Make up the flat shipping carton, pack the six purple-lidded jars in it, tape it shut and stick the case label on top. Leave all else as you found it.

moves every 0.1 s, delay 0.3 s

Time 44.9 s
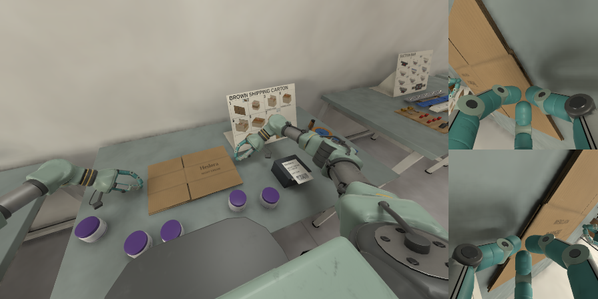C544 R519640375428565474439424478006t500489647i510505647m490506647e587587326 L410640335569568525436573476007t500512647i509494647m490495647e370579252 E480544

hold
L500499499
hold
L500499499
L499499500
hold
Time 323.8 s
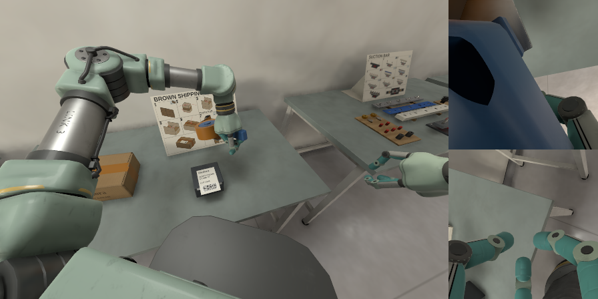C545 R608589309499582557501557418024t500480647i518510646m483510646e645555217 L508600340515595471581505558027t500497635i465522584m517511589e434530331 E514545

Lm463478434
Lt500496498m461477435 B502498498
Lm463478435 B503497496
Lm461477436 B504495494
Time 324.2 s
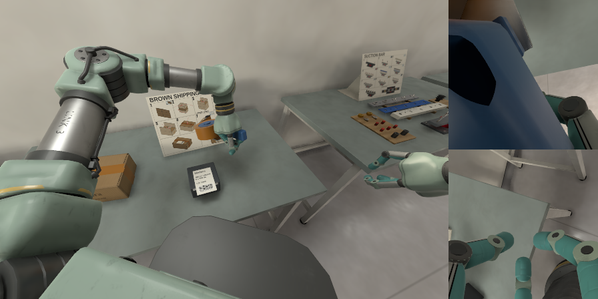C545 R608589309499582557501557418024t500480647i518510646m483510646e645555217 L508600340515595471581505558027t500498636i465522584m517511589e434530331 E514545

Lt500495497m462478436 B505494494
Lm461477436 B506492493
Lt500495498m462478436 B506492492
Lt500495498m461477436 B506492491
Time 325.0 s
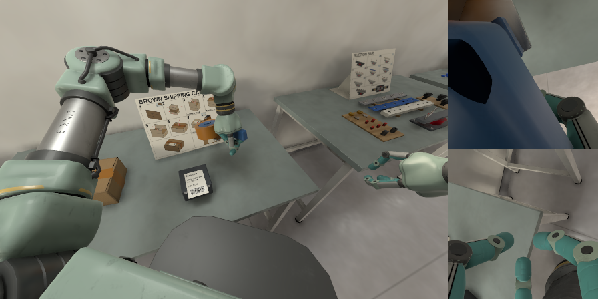C545 R608589309499582557501557418024t500480647i518510646m483510646e645555216 L508600339515595471581505558026t500498636i465522584m517511589e434530331 E514545

Lt500496498m461477436 B506493492
Lt500497499m462477436 B505493493
Lm461476436 B504494494
Lt500497499m462477436 B504495496
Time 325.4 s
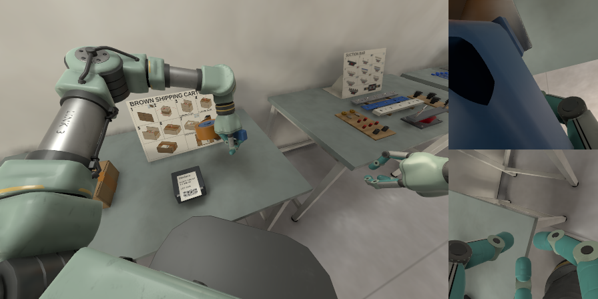C545 R608589309499582557501557418024t500480647i518510646m483510646e645555216 L508600340515595471581505558027t500498635i465522584m517511589e434530331 E514545

Lm461476436 B502497497
Lm462477436
Lm463478434 B501500499
Lm461477435 B502499499
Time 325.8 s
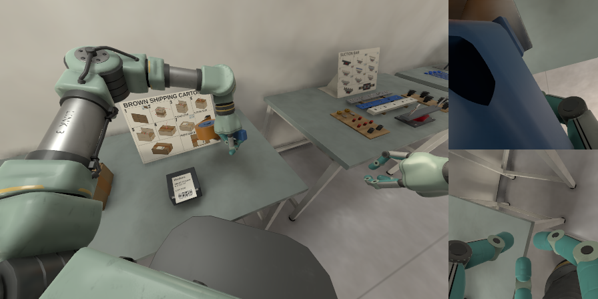C545 R608589309499582557501557418024t500480647i518510646m483510646e645555216 L508600339515595471581505558027t500498636i465522584m517511589e434530331 E514545

Lm463478435 B502497497
Lt500496498m461477436 B503496496
Lt500495497m462478436 B504495495
Lm461477436 B505494494
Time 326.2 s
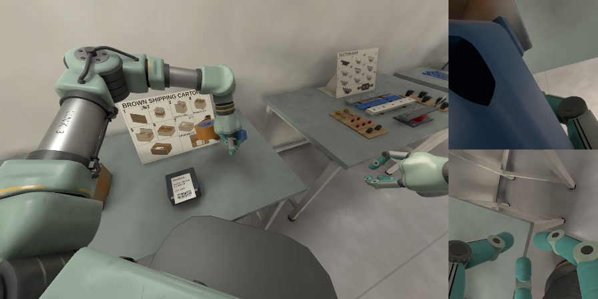C545 R608589309499582557501557418024t500480647i518510646m483510646e646555216 L508600340515595471581505558026t500498636i465522584m517511589e435530331 E514545

Lm462478436 B506492492
Lm461477436 B507492491
Lm462478436 B507492491
Lm463478434 B507492491
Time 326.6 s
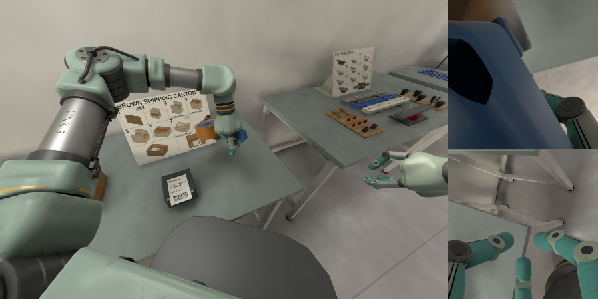C545 R608589309499582557501557418024t500480647i518510646m483510646e645555216 L508600340515595471581505558026t500498636i465522584m517511589e434530331 E514545

Lm461477435 B507491491
Lm463478435 B506491492
Lm461477436 B506492492
Lt500496497m462478436 B506493493
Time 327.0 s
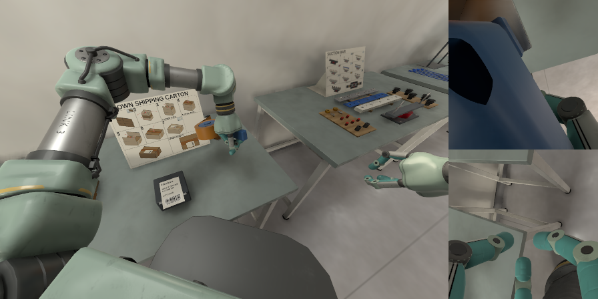C545 R608589309499582557501557418024t500480647i518510646m483510646e645555216 L508600339515595471581505558027t500498635i465522584m517511589e434530331 E514545

Lt500497499m461477436 B505494493
Lm462477436 B504495495
Lm461477436 B503496496
Lm462477436 B502497497
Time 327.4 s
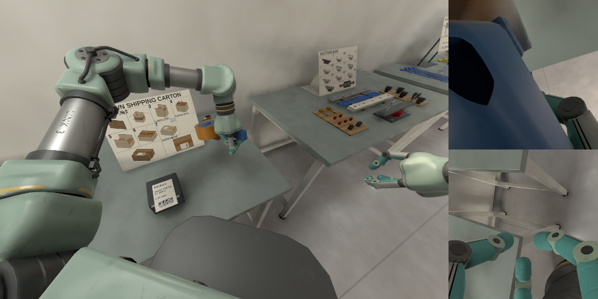C545 R608589309499582557501557418024t500480647i518510646m483510646e645555216 L508600339515595471581505558027t500497635i465522584m517511589e434530331 E514545

Lm463478434
Lm461477435 B502498498
Lm463478435 B503497497
Lm461477436 B504496496
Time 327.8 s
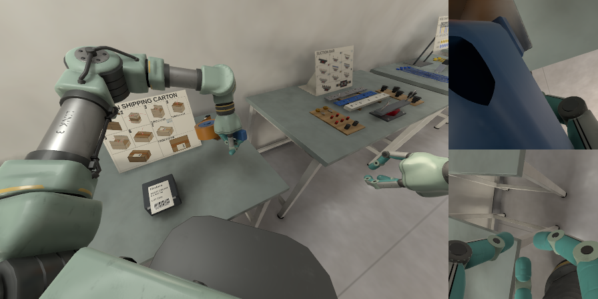C545 R608589308499582557501557418024t500480647i518510646m483510646e645555216 L508600339515595471581505558027t500498636i465522584m517511589e434530331 E514545

Lt500495497m462478436 B503497497
Lt500495498i548467431m461477436
Lm462477436
Lt500496498m461477436
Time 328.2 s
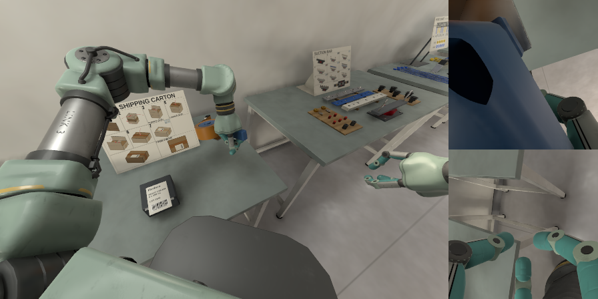C545 R609589309499582557501557418024t500480647i518510646m483510646e645555216 L508600340515595471581505558026t500499637i465522584m517511589e434530331 E514545

Lm462477436
Lm463478434
Lm461477435
Lm463478435
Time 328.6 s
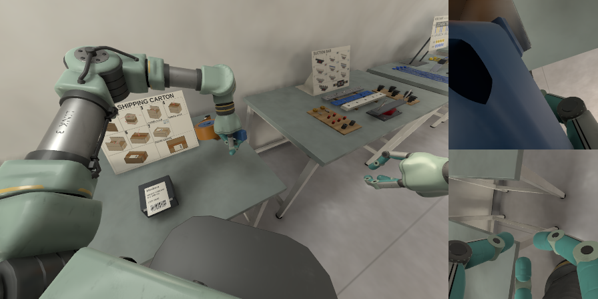C545 R608589308499582557501557418024t500480647i518510646m483510646e646555216 L508600339515595471581505558026t500499637i465522584m517511589e434530331 E514545

Lt500496497m461477436
Lm462478436
Lt500497499m461477436
Lm462477436
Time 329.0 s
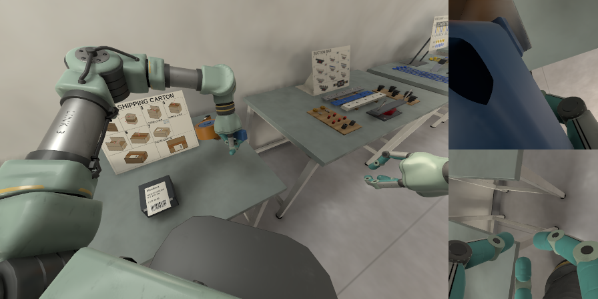C545 R608589309499582557501557418024t500480647i518510646m483510646e645555216 L508600339515595471581505558027t500498636i465522584m517511589e434530331 E514545

Lm461477436
Lm462477436
L499499499500500500500m463478434
R498496500 L500505506m461477435
R498493502 L502514518501500500500m463478435
R497492503 L505525532t500496498m461477436
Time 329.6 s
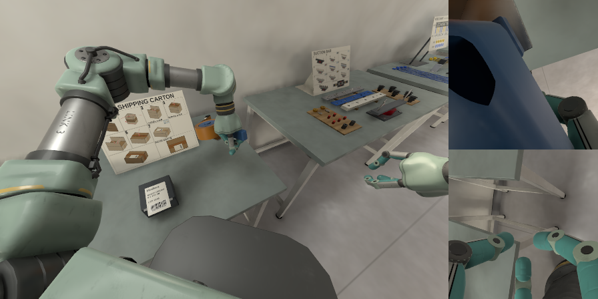C545 R608589309499582557501557418024t500480647i518510646m483510646e645555216 L508600339515595471581505558027t500498636i465522584m517511589e434530331 E514545

L508535543503500501500t500495497m462477436e527539511
L510542548504500502500m461477436e531548510
L510547549t500496498m462477436e534555508
Re500499503 L508548542t500496498m461476436e533557505
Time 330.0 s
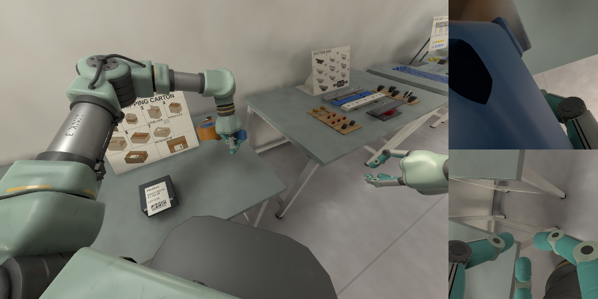C545 R608588309499582557501557418024t500480647i518510646m483510646e645555218 L510606347516594470581505558026t500499637i465522584m517511589e438537334 E514545

L506547533503499501500m462477436e530551502
R499498498 L503538521m463478434
Lm461477435
L499509504m463478435
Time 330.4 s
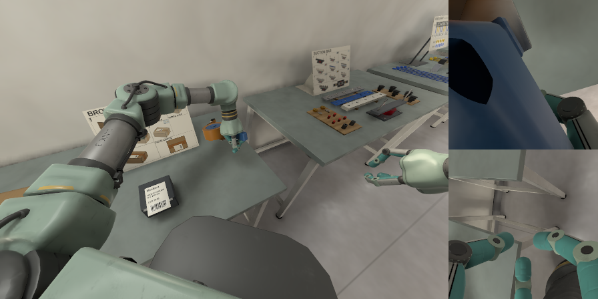C545 R608587309499582557501557418024t500480647i518510646m483510646e645555218 L513619359515595471581505558026t500499636i465522584m517511589e445549335 E514545

L499501500503500501500t500496498m461477436
Lt500496497m462477436
Lm461476436
Lt500498499m462477436
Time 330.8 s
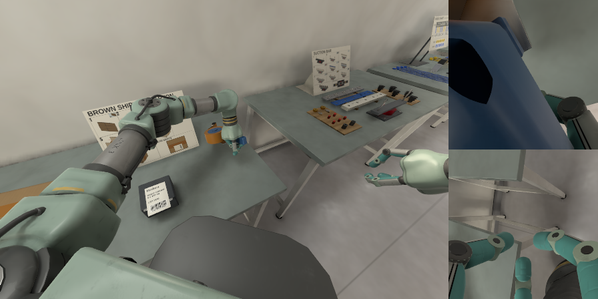C545 R608587309499582557501557418024t500480647i518510646m483510646e645554217 L513627364515595472581504559027t500498636i465522584m517511589e450559335 E514545

L499504500t500498500m461476436
L499513500m462477436
L499521499t500497499m463478434
L499525499m461477435
L499522499m463478435
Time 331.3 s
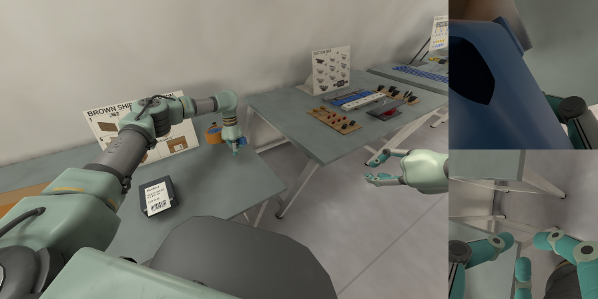C545 R608587309499582557501557418024t500480647i518510646m483510646e645554217 L513628364515595473581504559027t500498636i465522584m517511589e450559335 E514545

L499517499m461477436
L499510500t500495497m462478436
L499506499t500495498m461477436
L499502499m462477436
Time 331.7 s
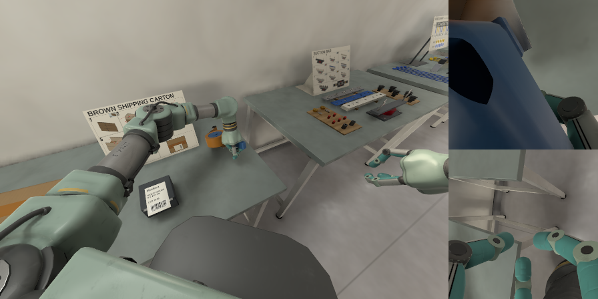C545 R608587309499582557501557418024t500480647i518510646m483510646e645554217 L513635364515595472581504559026t500499637i465522584m517511589e451564335 E514545

Lt500496498i547467431m461477436
Lm462477436
Lm463478434
Lm461477435
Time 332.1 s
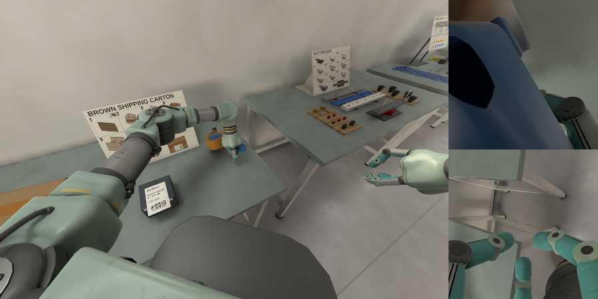C545 R608587309499582557501557418024t500480647i518510646m483510646e645554217 L514638364515595473581504559026t500499637i465522584m517511589e452566335 E514545

Lt500497499m463478435
Lt500502501i534484433m484485439
Lt500506504i525489438m490489442
Lt500525512i508500462m509500473
Lt500546514i510501507m506498522
Lt500559508i540487550m469480561
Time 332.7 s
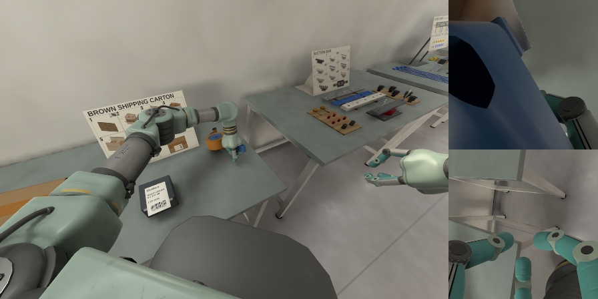C545 R608587309499582557501557418024t500480647i518510646m483510646e645554217 L513638364515595474581504559026t500499637i464522584m517511589e452566335 E514545

Lt500549500i591457561m416451553
Lt500536494i593449546m411452528
Li577454510m438469499
Li542473493m472489492
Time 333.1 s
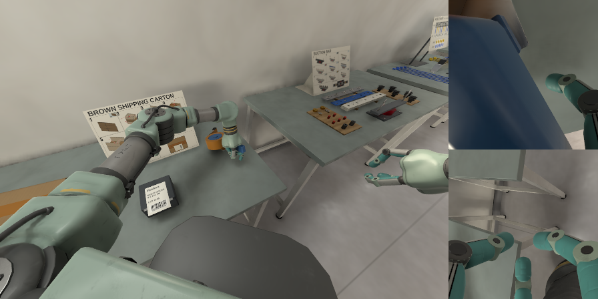C545 R608587309499582557501557418024t500480647i518510646m483510646e645554218 L514638364514596475581504559051t500546653i472519599m520504619e452566335 E514545

Li517488496m489497496
Li503496500
Li499499502m498500500
hold
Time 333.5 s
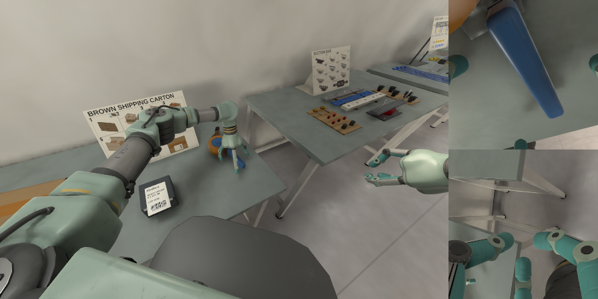C545 R608587309499582557501557418024t500480647i518510646m483510646e645554218 L513638364514595474581504559142t500582647i569465645m433458649e452566335 E514545

Rt500497500i502501500m497501500 L498495499i499499501m500501500
L498480499
L498462499t500494500i492504501m505504500
Rm499501500 L499446499t500488500i486507501m510507499
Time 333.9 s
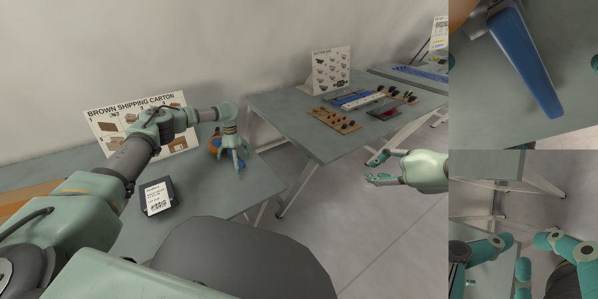C545 R608587309499582557501557418024t500480647i518510646m483510646e645554218 L513638364514595474581504559142t500582647i573460645m428457647e452566335 E514545

R498501501501500500500 L499439499t500488500i487506501
R496514507505500499500 L499442499t500491500i489506500m506504498
R494528514511501499500 L499449499t500494500i489506500m508504499
R492541520517501499500 L499457499t500495500i489506500m509505500
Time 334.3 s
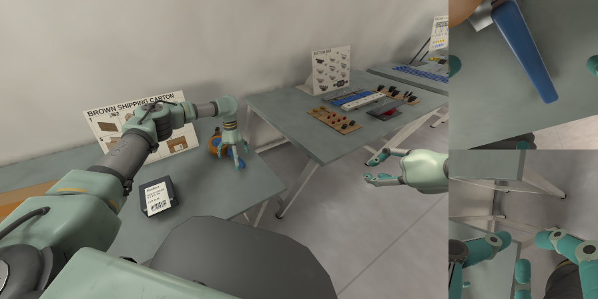C545 R608587309499582557501557418029t500477647i519511646m480511646e645554217 L513630364515595474581504559134t500576647i564464646m435462648e450562335 E514545

R490547522522502499500e498530496 L499463499t500495500i489506500m510506500
R490548522525501499500e497537495 L499471499t500493500i489506500m510506500
R489547521527501500500e495543496 L498481499t500492500i489506500m510506500
R489545521528501500500e492550498 Lt500491500i489506500m510506500
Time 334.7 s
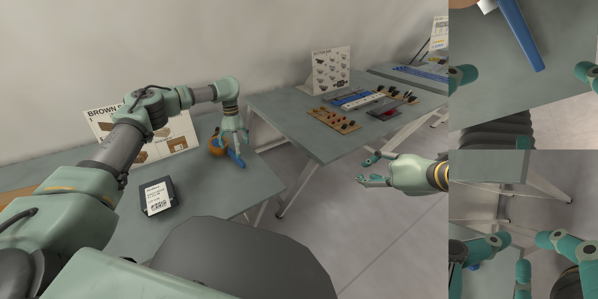C545 R607594313500577564500564423030t500477647i520511646m480512646e645557217 L513614364514595474581504559108t500565647i550471646m445468647e449552336 E514545

R488545521528501500500e487561499 Lt500491500i491505500m510506500
R488548522528501500500e479576497 Lt500491500i496503500m510506500
R488551523527501500500e468591493 Lt500492500i497502500m505503500
R490551522525502499500e459595490 Lt500489500m505503500
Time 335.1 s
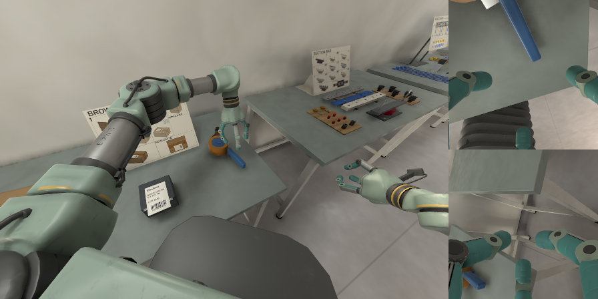C545 R605610322502555584500584445030t500477647i520511646m480512646e643572216 L513607364514595474581504559079t500554647i535479647m459476647e449548336 E514545

R492548520521502499500e455587491 Lt500495500m501501500
R494536513514502499500 Lt500494499i491505498m511506498
Lt500497500i499500500m502501500
Lt500494499i496502499m505503499
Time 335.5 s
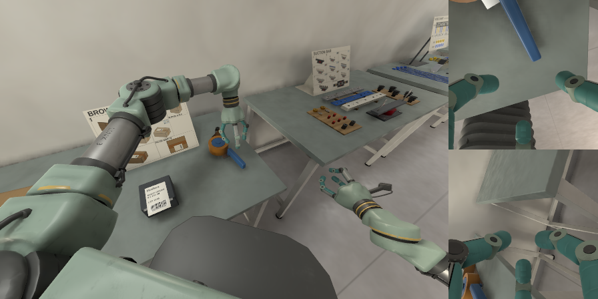C545 R601624330503530595499595470030t500477647i520511646m480512646e634599214 L513607364514595474581504559062t500542647i532482647m466481647e449548335 E514545

Lt500497500i504498501m497498501
hold
hold
hold
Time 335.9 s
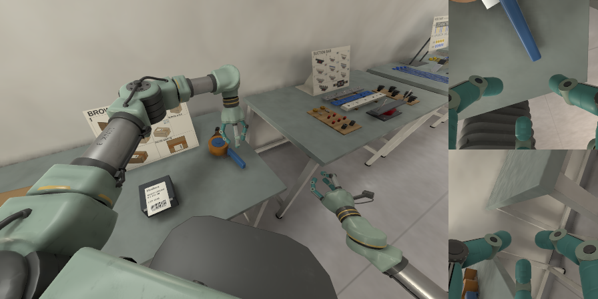C545 R600631333504521598499598479030t500477647i520511646m480512646e628607213 L513607364514595474581504559053t500538647i528484646m471484646e449548336 E514545

hold
L498499499
R499498500 L497499499
hold
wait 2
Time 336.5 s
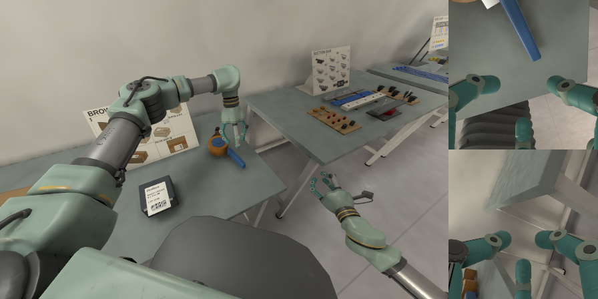C545 R600631333504521598499598479030t500477647i520511646m480512646e628607213 L513607364514595474581504559056t500536646i531482647m469482647e449548336 E514545

R499498499
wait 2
B499501501
B495505504
B488511509
B481517515
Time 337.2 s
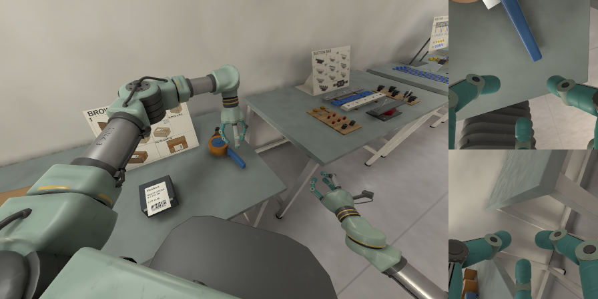C545 R600631333504521598499598479030t500477647i520511646m480512646e628607213 L513607364514595474581504559056t500536646i531482647m469482647e449548336 E514545

B474523521
B467528526
B461533530
B456538534
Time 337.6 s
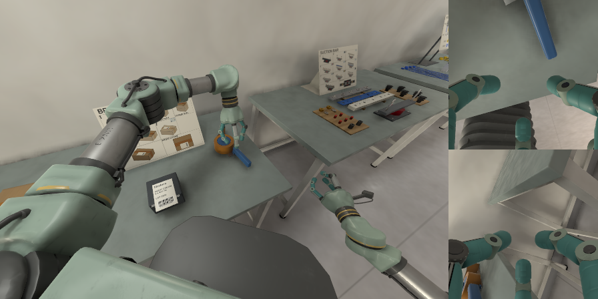C545 R599631332504521598499598479030t500477647i520511646m480512646e628607212 L512607364514595474581504559056t500536646i531482647m469482647e449548336 E514545

B452542537
B448544541
B445546543
B442548545
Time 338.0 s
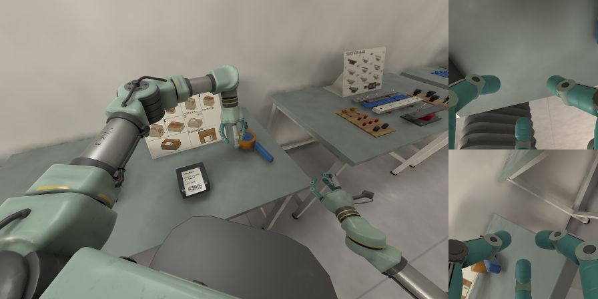C545 R600631333504521598499598479030t500477647i520511646m480512646e630607212 L512607364514595474581504559056t500536646i531482647m469482647e452548337 E514545

B441550545
B441550546
B442549545
B443547544
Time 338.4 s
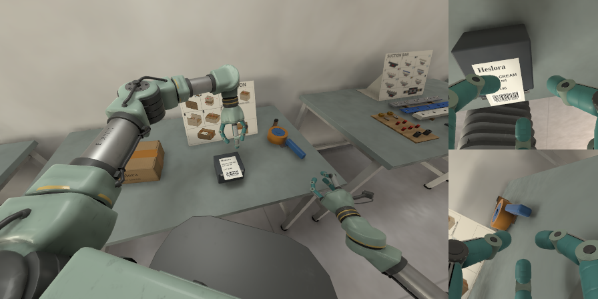C545 R600631333504521598499598479030t500477647i520511646m480512646e628607212 L513607364514595474581504559056t500536646i531482647m469482647e449548335 E514545

B446545541
B450543539
B454540536
B459535532
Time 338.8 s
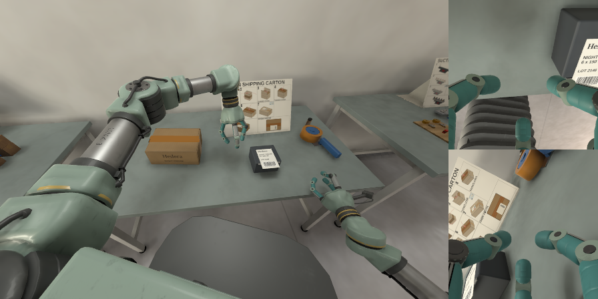C545 R601631333505521598499598479030t500477647i520511646m480512646e632607212 L513607364515595474581504559056t500536646i531482647m469482647e454548338 E514545

B465530527
B471525523
B478520518
B485513512
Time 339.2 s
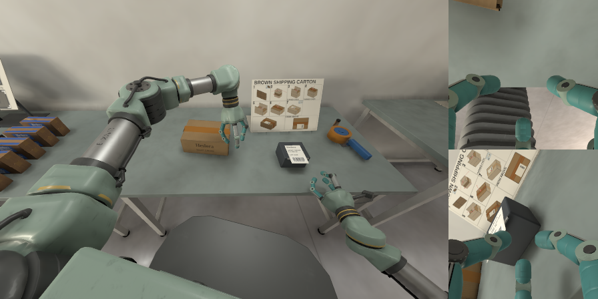C545 R601631333505521598499598479030t500477647i520511646m480512646e631607213 L513607364515595474581504559056t500536646i531482647m469482647e453548338 E514545

B492507506
hold
hold
hold
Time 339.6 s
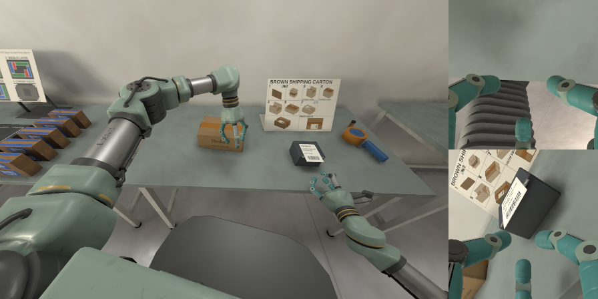C545 R601631333505521598499598479030t500477647i520511646m480512646e630607214 L514607365515595474581504559056t500536646i531482647m469482647e451548337 E514545

hold
hold
hold
hold
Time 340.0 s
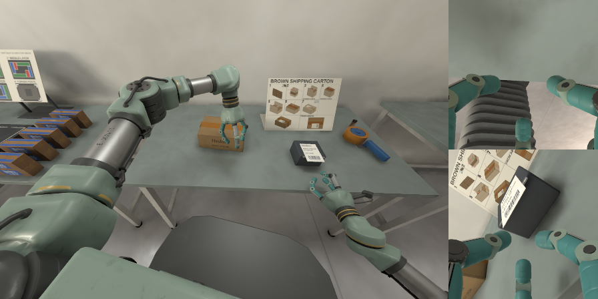C545 R600631333504521598499598479030t500477647i520511646m480512646e628607213 L513607364514595474581504559056t500536646i531482647m469482647e449548335 E514545

hold
hold
hold
R499497501
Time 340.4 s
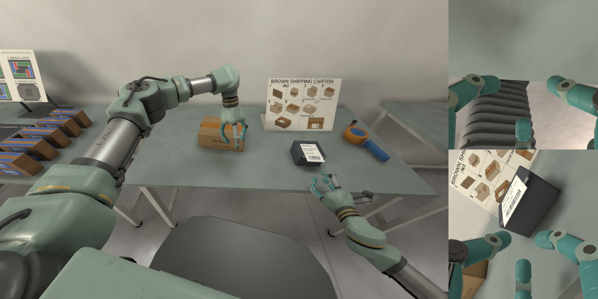C545 R600631333504521598499598479030t500477647i520511646m480512646e628607213 L513607364514595474581504559056t500536646i531482647m469482647e449548336 E514545

R502493511
R505490524500501500500
R508492534
R507497537
R505500528
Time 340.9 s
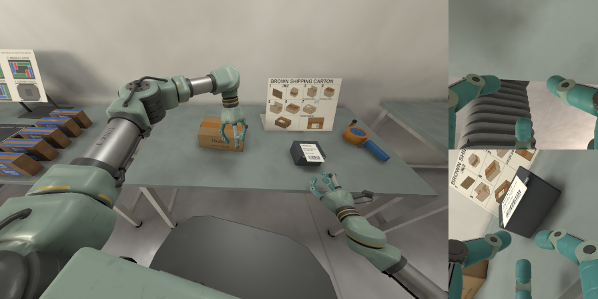C545 R601631334504521598499598479030t500477647i520511646m480512646e628607213 L513607364514595474581504559056t500536646i531482647m469482647e449548336 E514545

R502500516
hold
hold
hold
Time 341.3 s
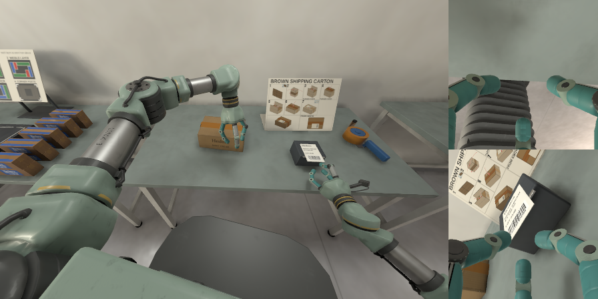C545 R603630344505521598499598479030t500477647i520511646m480512646e628608222 L513607364514595474581504559056t500536646i531482647m469482647e449548335 E514545

hold
E498500
E482498
E452496
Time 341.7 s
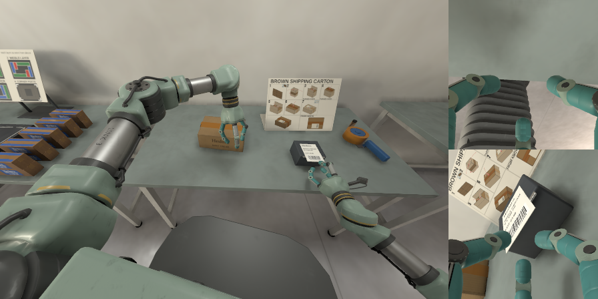C545 R603630345505521598499598479030t500477647i520511646m480512646e628608223 L513607364514595474581504559056t500536646i531482647m469482647e449548336 E514545

E417493
R499498499501500500500 E391491
E381490
E392491
E421493
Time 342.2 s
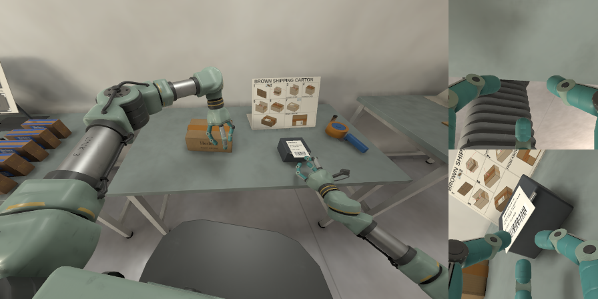C544 R586630358492521597502598479030t500477647i520511646m480512646e627608241 L494607364518595476572504570056t500536646i531482647m469482647e434548327 E506545

hold
hold
hold
hold
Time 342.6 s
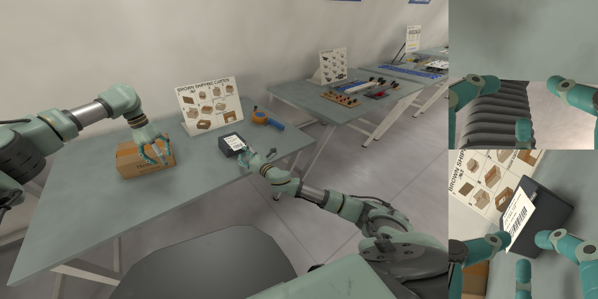C542 R520631382450521584510598482030t500477647i520511646m480512646e608609293 L435608347526595486534504594056t500536646i531482647m469482647e397549288 E481542

hold
hold
R499499500t500499500i501500500m499500500
R495499506
R491500512t500501500i499499500m501499500
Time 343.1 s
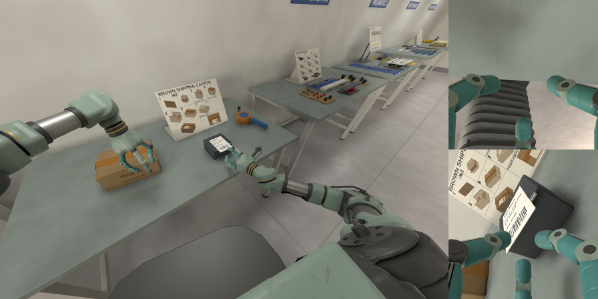C542 R510631383444521581511598483030t500477647i520511646m480512646e603610301 L427608342527595488528504596056t500536646i531482647m469482647e393549281 E477542

R487500517t500501500i499500500m501500500
R486500518t500503500i497499500m503499500
R487498516t500504498i495497498m505497498
R490498513t500503500i498499500m502499500
R493498508t500502500i499499500m501499500
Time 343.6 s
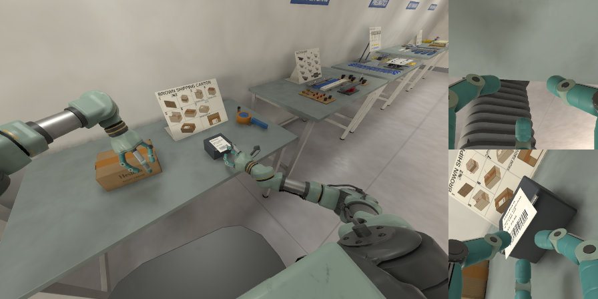C542 R507632387444521581511598483029t500477647i519511646m480511646e599610304 L427608342527595488528504596056t500536646i531482647m469482647e393549281 E477542

Rt500505498i493496497m507496497
R498498501t500502501i498499501m502499501
Rt500503501i498499501m502499501
Ri499499502m501499502
